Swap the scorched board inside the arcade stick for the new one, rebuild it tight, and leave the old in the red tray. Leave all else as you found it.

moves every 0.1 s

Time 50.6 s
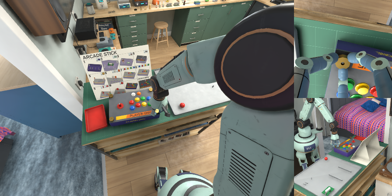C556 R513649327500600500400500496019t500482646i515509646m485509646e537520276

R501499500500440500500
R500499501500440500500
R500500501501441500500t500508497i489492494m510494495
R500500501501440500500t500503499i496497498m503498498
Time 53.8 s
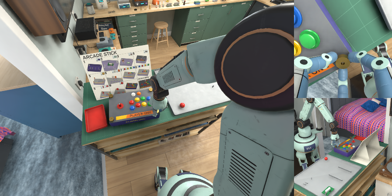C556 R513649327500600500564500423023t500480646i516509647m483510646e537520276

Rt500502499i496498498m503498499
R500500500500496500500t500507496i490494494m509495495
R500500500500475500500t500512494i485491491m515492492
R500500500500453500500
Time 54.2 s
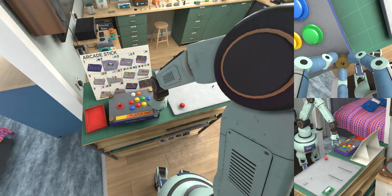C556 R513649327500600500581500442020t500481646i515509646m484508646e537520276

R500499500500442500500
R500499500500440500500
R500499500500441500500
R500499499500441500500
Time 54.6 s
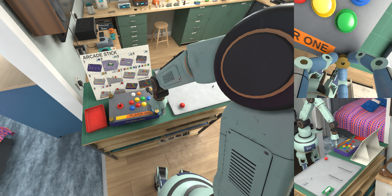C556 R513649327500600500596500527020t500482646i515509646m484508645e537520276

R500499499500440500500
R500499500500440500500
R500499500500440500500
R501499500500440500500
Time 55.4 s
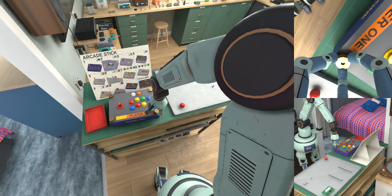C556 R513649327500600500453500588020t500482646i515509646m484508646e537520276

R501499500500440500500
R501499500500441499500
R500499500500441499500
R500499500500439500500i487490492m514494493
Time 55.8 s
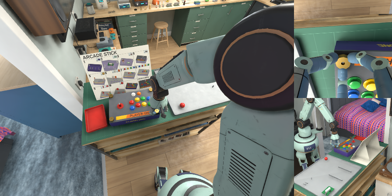C556 R513649327501600500402501519020t500482646i515509646m484508646e537520277

R500499500500439500500
R500499500500440500500
R500499500500440500500
R500499500500440500500t500508496i490493494m510495494
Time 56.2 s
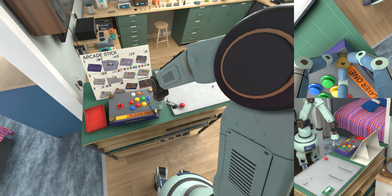C556 R513649327500600500424500435020t500482646i515508646m485509646e537520276

R500499500500440500500t500503499i496498498m504498498
R500499500500448500500t500499500i501501500m499500500
R500499500500490500500t500497500i503501500m497502500
R500500500500534500500t500496500i504501500m497502500
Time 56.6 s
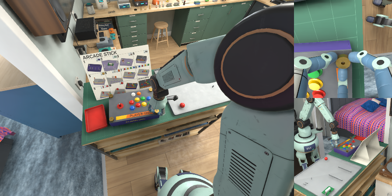C556 R513649327500600500455500411025t500479646i518510646m482510646e537520276

R500500499500555500500
R501500499500559500500
R500500500500560500500t500499500i502502500m498501500
R500500501500560500500t500498500
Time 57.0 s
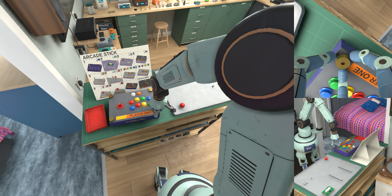C556 R513649327500600500403500477030t500477646i520511646m480511646e537520276

R500500500500559500500m498501501
R500500500500561500500
R500500500500560500500t500499501i501501501m499501501
R500500500500559500500
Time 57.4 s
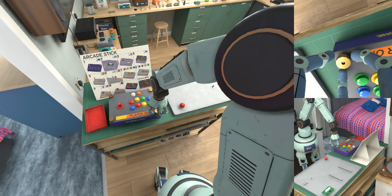C556 R513649327501600500422500562034t500475646i522513647m478512647e537520276

R500500500500559500500
R500500500500560500500
R500500500500560500500
R500500500500560500500
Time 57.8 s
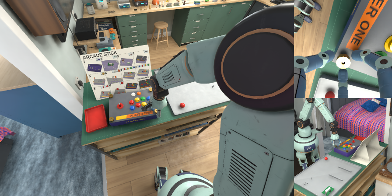C556 R513649327501600500500500600035t500475647i522513647m478512647e537520276

R500500500500559500500
R500500500500560500500
R500500500501559500500
R500500500501559500500
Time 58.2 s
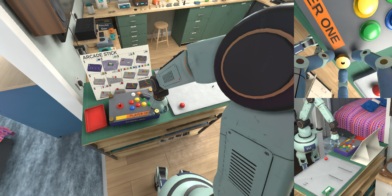C556 R513649327501600500578499562035t500475647i522513647m478512647e537520276

R500500500500559501500
R500500500500559501500
R500500500500560500500
R500500500500560500500t500506500i495497500m505497500
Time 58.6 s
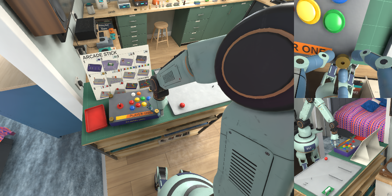C556 R513649327500600500598500478034t500475647i522513647m478512647e537520276

R500500500500559500500
R500500500500555500500t500506500i495497500m505497500
R500500500500535500500t500502499i497498499m503499499
R500500500500513500500t500506497i492495496m508496496
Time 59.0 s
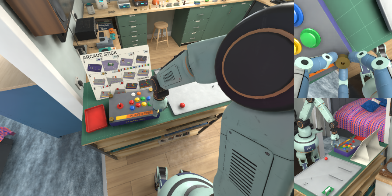C556 R513649327500600500565500424023t500481647i517510647m483510647e537520276

Rt500510495i487492493m513492493
Ri489493494m511492494
R500499500500495500500t500509497i490494495
R500499500500475500500
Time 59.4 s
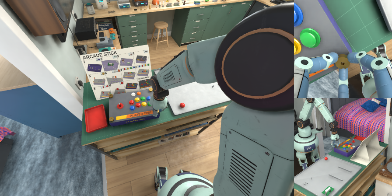C556 R513649327500600500570500429020t500482646i515509646m485509646e537520276

R500499500500453500500
R500499500500442500500t500509496i490493495
R500499500500440500500t500511495i488492493m513492493
R500499500500441500500t500512494i487491492m514491492
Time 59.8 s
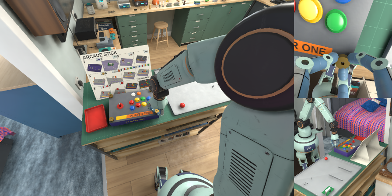C556 R513649327500600500600500505019t500482646i514510646m485509646e537520276

R500499500500440500500i486490492m515490492
R500499499500440500500t500512494
R500499499500439500500
R500499499500439500500
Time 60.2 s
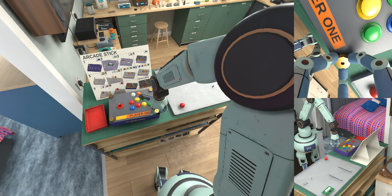C556 R513649327500600500558500581019t500482646i514510646m485509646e537520276

R500499499500440500500
R500499499500440500500
R500499499500441500500
R501499500500440500500
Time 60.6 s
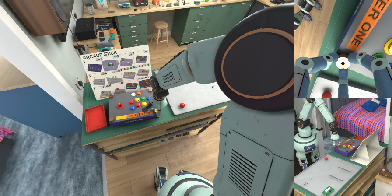C556 R513649327500600500473500596019t500482646i514510646m485509646e537520276

R501499500500440500500i487489492
R501499499500440500500
R501499500500440500500
R501499500500441500500
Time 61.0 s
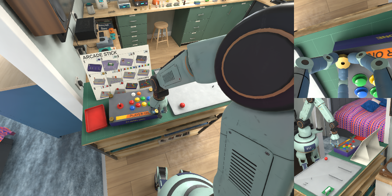C556 R513649327500600500408500539019t500483646i515510646m485509646e537520276

R501499500500440500500
R501499500500440500500
R501499500501441500500
R501499500501440500500
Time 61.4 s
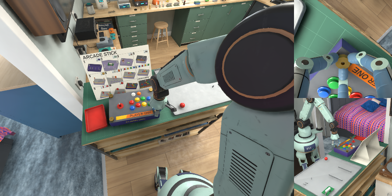C556 R513649327500600500412500452019t500483646i514509646m485509646e537520276

R500499500500440499500t500509496i490491494m511492494
R500499500500441499500t500503499i497497498m504497498
R501499500500449500500t500499500i501501500m499501500
R501499500500490500500t500497500i503502500m498502500
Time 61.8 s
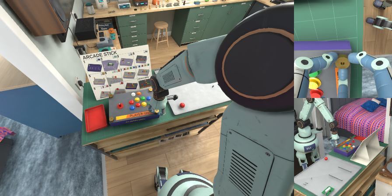C556 R513648327500600500469500405023t500481646i515511646m483510647e537520276

R500500501500534500500t500495500i505502500m496503500
R500500501500555500500t500494500i506502501m495503500
R500500500500560500500t500496500
R500500500500560500500i503501500m498501500
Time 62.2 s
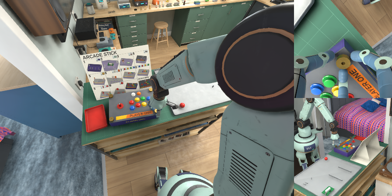C556 R513648327500600500410500456034t500475646i521512647m478513647e537520276

R500500500500560500500
R500500500500560500500
R500500500500560500500
R500500500500559500500
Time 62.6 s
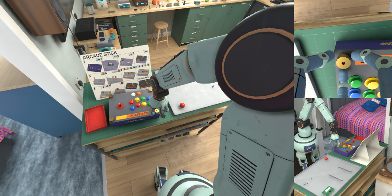C556 R513648327501600500410500543035t500475646i522513646m478513647e537520276

R500500500500559500500
R500500500500559500500
R500500500500560500500
R500500500500560500500
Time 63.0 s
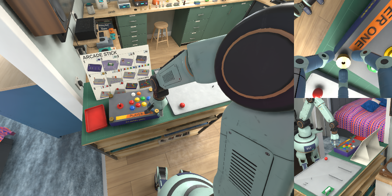C556 R513648327501600500477500597035t500475646i522513646m478513647e537520276

R500500500500559500500
R500500500500560500500
R500500500500560500500
R500500500501560500500
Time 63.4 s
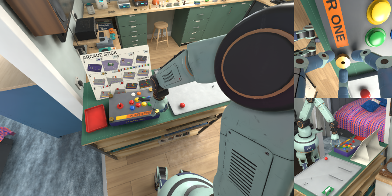C556 R513648327501600500562500578035t500475646i522513646m478513647e537520276

R500500500501560500500
R500500500500559500500
R500500500500560500500
R500500500500559500500
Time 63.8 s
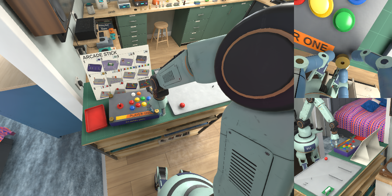C556 R513648327501600500600499501035t500475646i522513646m478513647e537520276

R500500500500560500500t500504500i496498500m504497500
R500500500500560500500
R500500500500556500500t500504500i496498500m504497500
R500500500501535500500t500504500i496498500m505497500
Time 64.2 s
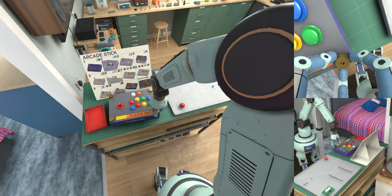C556 R513648327500600500568500427026t500479646i518511646m482510647e537520276

R500500500501512500500t500504500i496498500
R500500499500502500500t500503499i496498499m504497498
R500500500t500506497i492495496m509495495
R500500500500496500500t500508495i490494494m511493493
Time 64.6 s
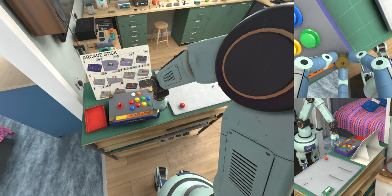C556 R513648327500600500565500424021t500481646i516509646m484509646e537520276

R500500500500475500500t500508496m510494494
R500499500500452500500
R500499500500442500500t500508497m511494495
R500499500500440500500t500510496i489494494m512493493
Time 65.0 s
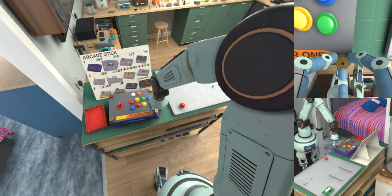C556 R513649327500600500599500483020t500481646i515509645m485509646e537520276

R500499499500440500500t500511495i488493493m514492492
R500499499500441500500i487493493m515492492
R500499499500440500500t500511495
R500499499500440500500m514491492
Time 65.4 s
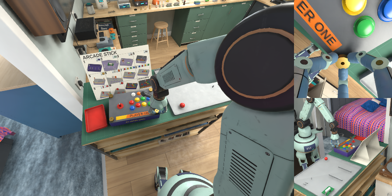C556 R513649327500600500575500567020t500482645i515509645m485509646e537520276

R500499499500440500500
R500499499500440500500
R500499499500440500500
R501499500500440500500
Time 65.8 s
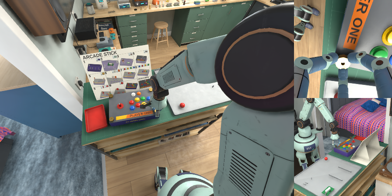C556 R513649327500600500495500600020t500482645i515509645m485509646e537520276

R501499500500440500500
R501499500500440500500
R501499500500441499500
R500499500500440499500
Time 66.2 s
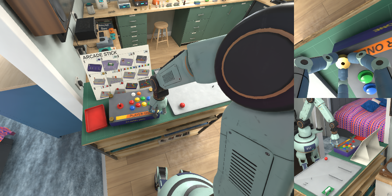C556 R513648327501600500419501558020t500482645i515509645m485509646e537520276

R500499500500440500500
R501499500500441500500
R501499500500441500500
R500499500500440500500
